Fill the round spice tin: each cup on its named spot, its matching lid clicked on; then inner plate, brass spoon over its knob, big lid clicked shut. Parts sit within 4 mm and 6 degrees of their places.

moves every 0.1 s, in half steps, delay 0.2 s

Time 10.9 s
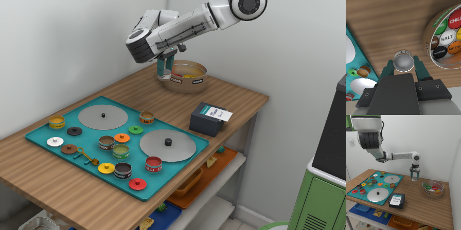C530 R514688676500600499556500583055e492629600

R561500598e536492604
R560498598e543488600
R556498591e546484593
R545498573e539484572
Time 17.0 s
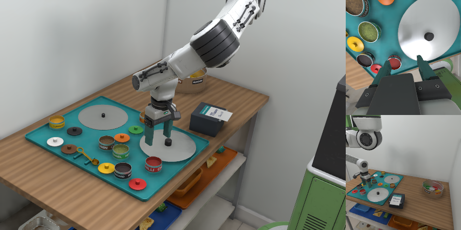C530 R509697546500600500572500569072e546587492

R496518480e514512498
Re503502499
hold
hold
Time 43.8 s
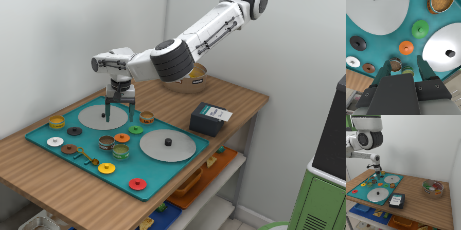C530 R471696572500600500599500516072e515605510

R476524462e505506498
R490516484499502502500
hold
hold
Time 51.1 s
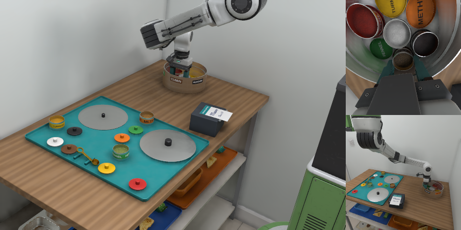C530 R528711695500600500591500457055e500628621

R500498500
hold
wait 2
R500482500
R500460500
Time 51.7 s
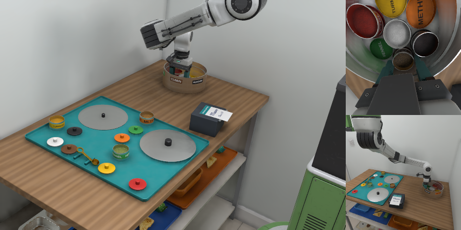C530 R528711695500600500591500458060e499628621

R498430499
R495414493498500499512
R466434468e463466467
R437472443e458478435
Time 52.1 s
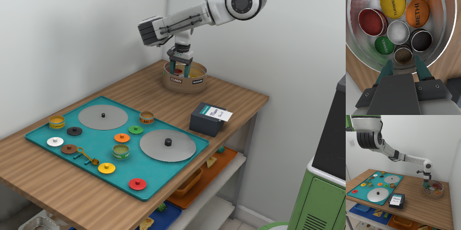C530 R528698695500600500591500458060e496623620

R419494428e459488414
R420498426500500500500e466492410
R419500423e470490410
R418500425e476488411
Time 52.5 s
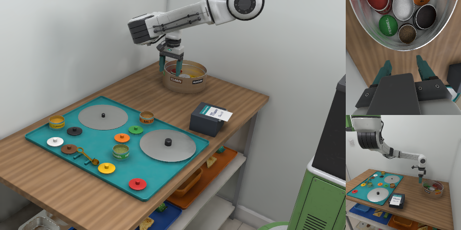C530 R513694681500600500591500458072e487619604

R418500425e482488414
R418500425e486486418
R419500423e490486420
R418498425e494484424
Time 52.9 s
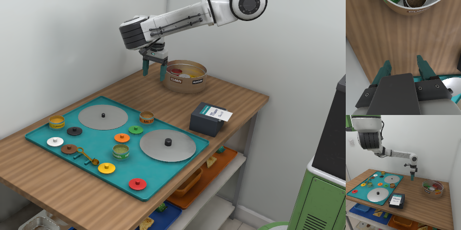C530 R496694665500600500591500458072e483617586

R418500425e497484428
R418500425e502486432
R420500426e504486436
R418498425e504482440
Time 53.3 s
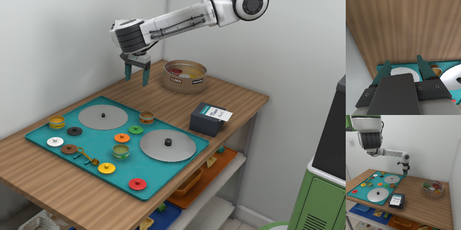C530 R478694650500600500591500458072e482614570

R418498425
R418498425
R418500425
R418500425
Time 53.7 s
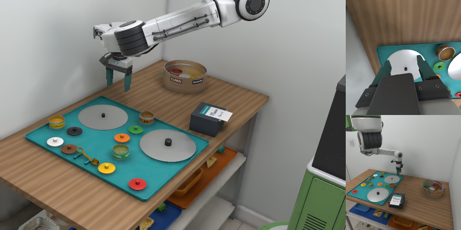C530 R461694634500600500591500458072e484611558

R418500425e505490471
R418502425e504490478
R418502425e503492484
R420504426e502496492
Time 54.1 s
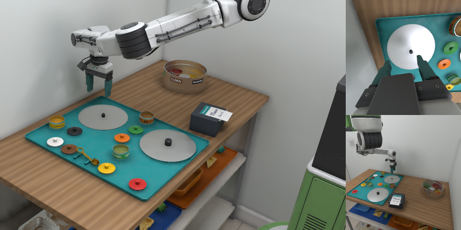C530 R444694618500600500591500458072e485609552

R420506426
R419508428
R421514429
R426518433
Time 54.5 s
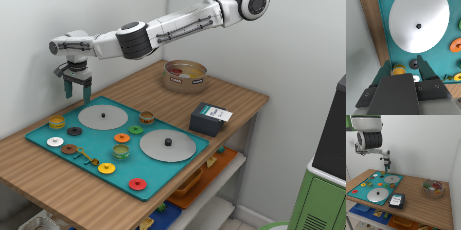C530 R427696602500600500591500458072e486609552

R446524450
R469526472
R486516489
hold
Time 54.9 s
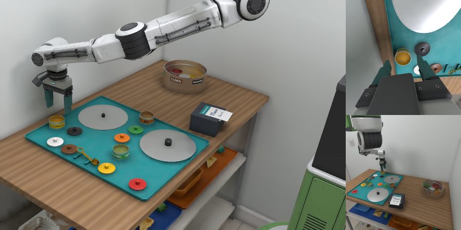C530 R415700592501600500591500458072e484612558

R500500500
hold
hold
hold
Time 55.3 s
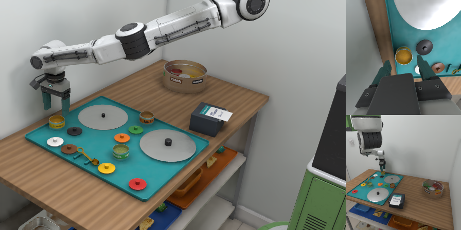C530 R414701591500600500591500458072e484613559

R502510501
R502520501
R502534501
R500540500
R502534501
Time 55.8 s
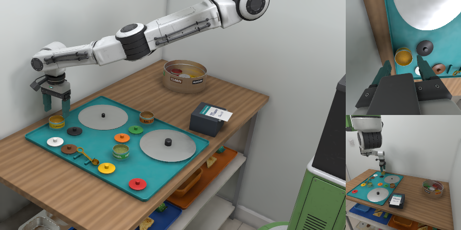C530 R415704591500600500591500458072e485615561

R502520501
hold
R500502500
hold
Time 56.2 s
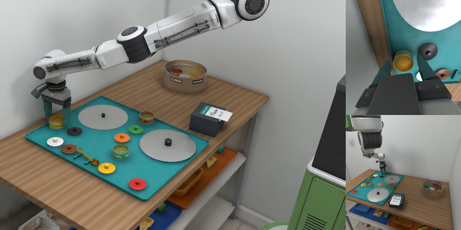C530 R415710591500600500591500458072e485617565

R500500500500500500473
hold
hold
hold
hold
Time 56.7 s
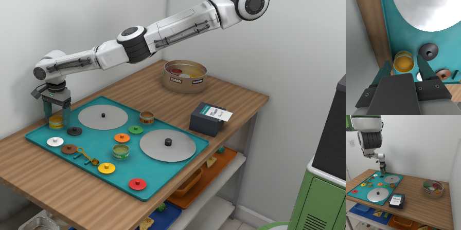C530 R415710592500600500591500458071e485618565

hold
hold
hold
hold
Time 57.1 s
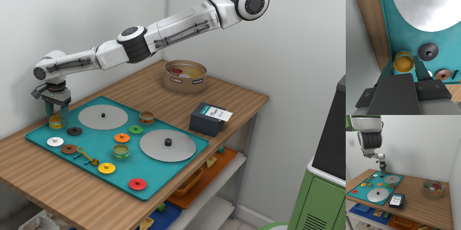C530 R415710592500600500591500458055e485618565

hold
R502482501
R506462505e496476467
R519436520e496462449
R538424541e498458444
R555430557e500462453
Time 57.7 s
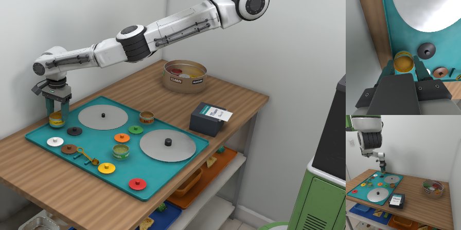C530 R416703593500600500591500458055e485613559

R565444567e500472469
R573460575e498482486
R575472580e496488498
R575480583e492490512
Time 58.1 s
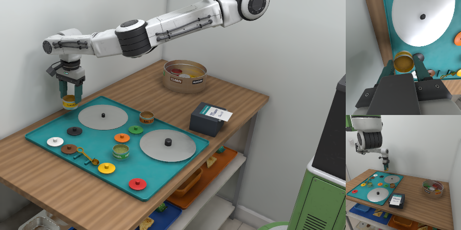C530 R429691607499600500591500458055e485607551

R578486582
R578490582
R578494582
R578496582e489506541
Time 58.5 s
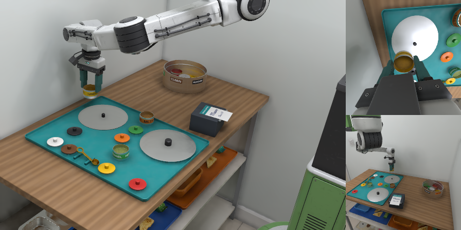C530 R445688624500600500591500458055e483606554

R576498581e488504548
R576498581e490506553
R576498581e492510558
R576498581e493512565
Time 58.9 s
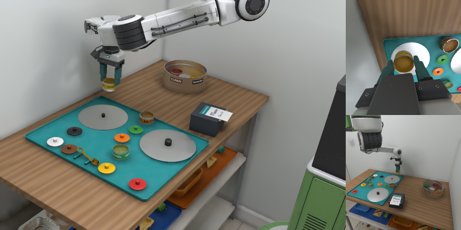C530 R461688641500600500591500458055e481607564

R578500582e496512569
R578500582e498510574
R576498581e501510576
R576498581e505512578
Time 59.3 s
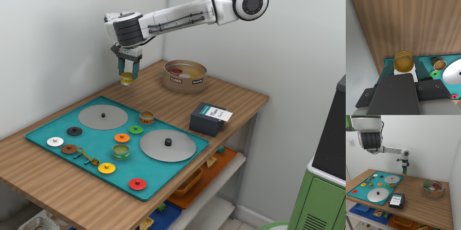C530 R478688658500600500591500458055e480610578

R576498581e509510582
R576500581e513510584
R576500581e518510586
R577500579e522508588
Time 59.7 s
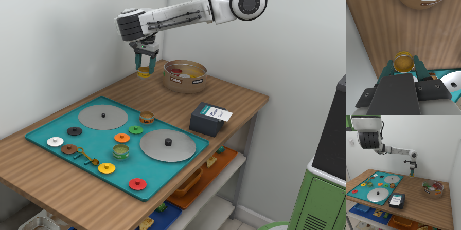C530 R494688675500600500591500458055e482612596

R576498581e528506589
R578498582e534504590
R578498582e539502590
R577498579e544502588
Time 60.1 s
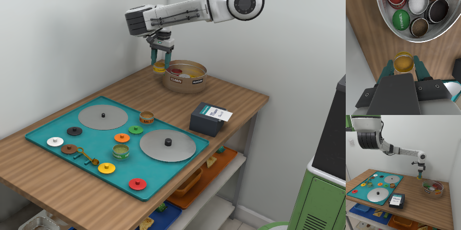C530 R510688692500600499591500458055e488613615

R577500579e550500586
R576498581e556498587
R576498581e563496586
R575498580e567494581
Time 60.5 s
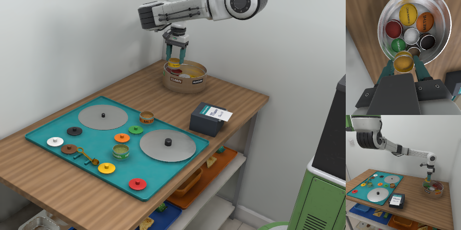C530 R526688709500600499591500458055e499613634

R572498577e571494574
R558500559e559494557
R539498539
R517498519
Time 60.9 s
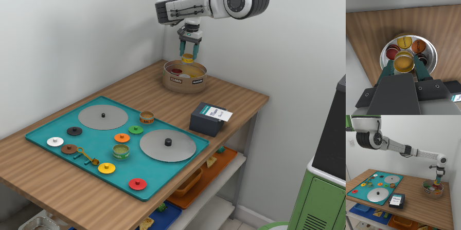C530 R541688725500600499591500458055e513612649

hold
hold
hold
R499512497
R500528496
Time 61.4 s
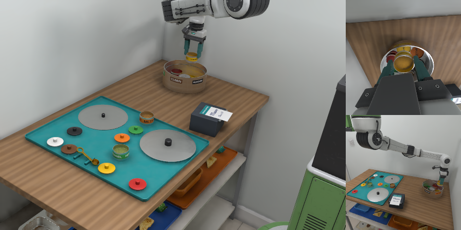C530 R543688727500600500591500458055e515612652

R500546496
R499558497
R500564500
R502560501
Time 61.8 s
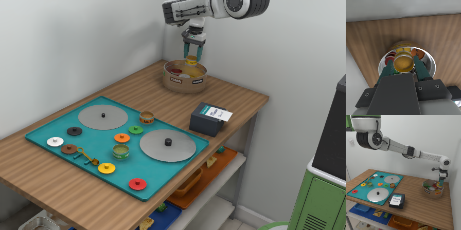C530 R543695727500600500591500458055e518616651

R501552503
R501542503
R502528501
R500516500500500500510
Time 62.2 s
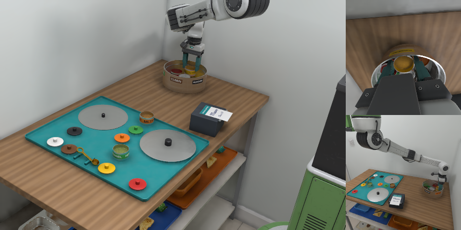C530 R543707727500600500591500458055e524621652

R500508500500500500505
hold
hold
hold
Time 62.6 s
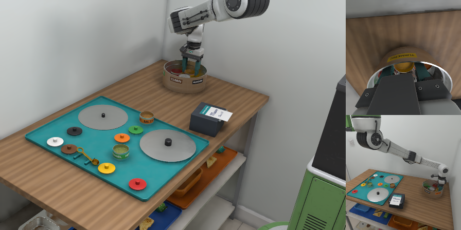C530 R543711727500600500591500458064e525622652

hold
hold
hold
R497482496
R496462489e467482491
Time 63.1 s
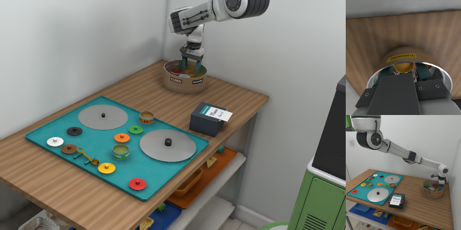C530 R543711727500600500591500458060e525622652

R487442467e437476470
R479436441500498500500e417480447
R468446418500492500500e409488427
R464462405498486499500e416496417
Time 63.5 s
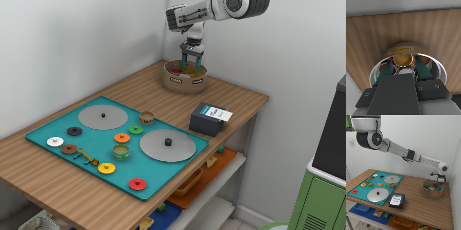C530 R541702723500600500591500458060e513618646

R463476398498482499500e426504409
R461484397498482499512e435506404
R462494395498482499500e443508402
R462498395498482499500e451508399
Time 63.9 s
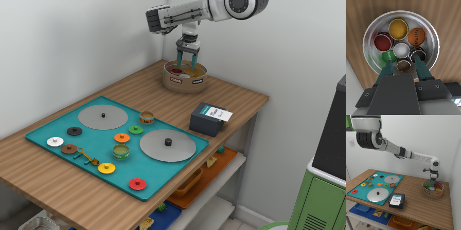C530 R534695703500600501594501467060e497618627

R462500395498480499500e458506398
R462500395498480499500e464504394
R460500394500482500500e470502392
R459500396500482500500e476498389
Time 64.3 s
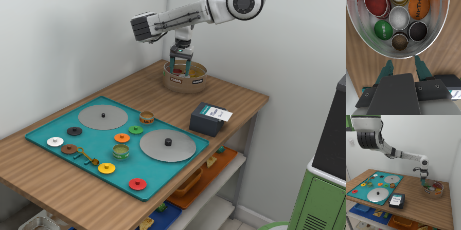C530 R526694681500600500598500480069e488620606

R461500397498480499500
R462500395498480499500
R462500395498482499500
R461498397500482500500e503482388
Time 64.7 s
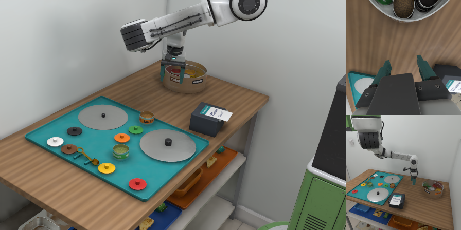C530 R517694659500600500600500494072e484619581

R461498397500482500500e507474388
R462500395498482499500
R461500397498480499500
R461500397497480501500
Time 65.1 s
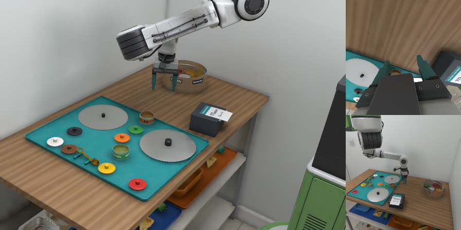C530 R509694637500600501600500507072e486615557

R461500397499482502500
R462500395500482500500
R462500395500482500500
R461498397498482499500e549460412
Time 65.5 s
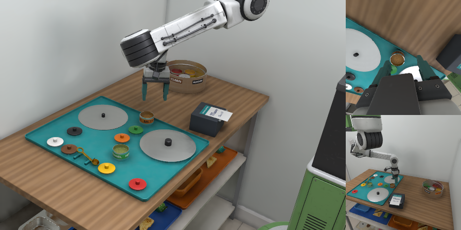C530 R501694615500600500598500521072e494609534

R461500397498482499500e551460422
R459502396500480500500e556460425
R461502397500480500500e559468433
R461504397500482500500e560472440
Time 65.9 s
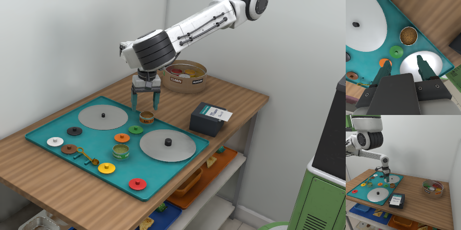C530 R492694593500600500594500534072e505601517

R461506397500482500500e558476448
R461508397500482500500e554480457
R464514400500482500500e550492466
R465520406500482500500e542496473
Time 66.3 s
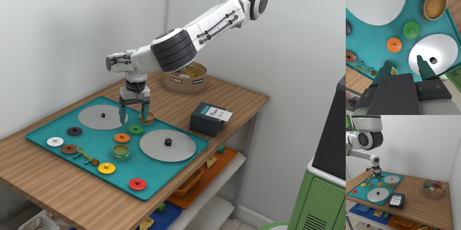C530 R484695571500600500588500547072e518596506

R474524430499486502500
R485524457499490502500
R494516484
hold
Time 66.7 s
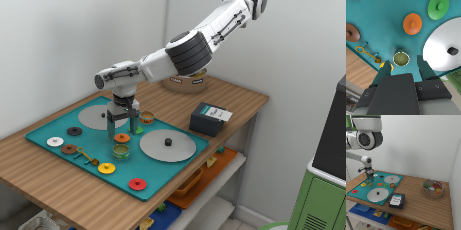C530 R478700554500600500583500556072e524597502

hold
hold
hold
R501510498
R503520499
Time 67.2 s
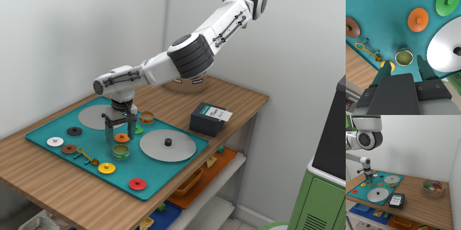C530 R477701553500600500582500557072e524597502

R503534499
R502540501
R500534500
R500520500
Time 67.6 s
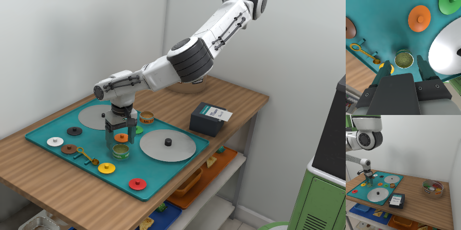C530 R478708553500600500582500557072e524602503

R500508500
hold
hold
R500500500500500500473
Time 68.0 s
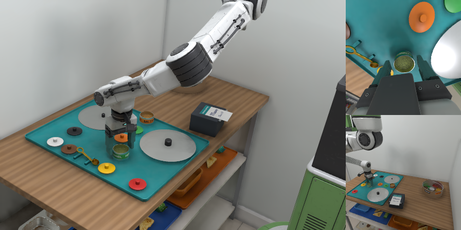C530 R478710553500600500582500557072e524604504

hold
hold
hold
hold
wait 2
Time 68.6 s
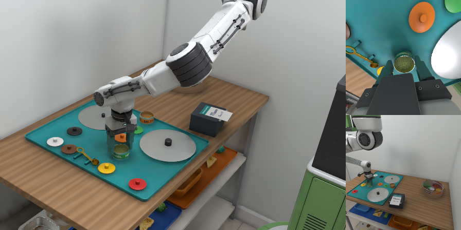C530 R478710553500600500582500557056e524604504

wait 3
R501482503
R503462508
R508438528
R513424551e479458501
